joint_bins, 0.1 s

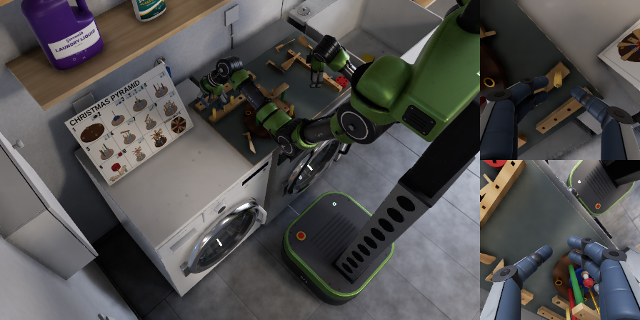R joints -24 4 121 -34 -104 -131, 459 -113 1002, -6 2 -100, -77 64 6, 21, tips 0 -19 145, 12 19 147, -12 19 147. L joints -2 26 81 -26 -76 -139, 671 251 957, 0 0 -100, 76 65 0, 31, tips 0 24 145, 12 -24 146, -12 -24 146. Torso joints 699. Base. Camera -123 863 2198, 37 -36 -86, -68 -73 1

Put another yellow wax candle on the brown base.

128 128 128 128 128 128 42 128 128 128 128 128 128 128 128 128 128 128 125 128 131 129 47 128 127 128 128 129 128 128 129 128 128 128 128 128
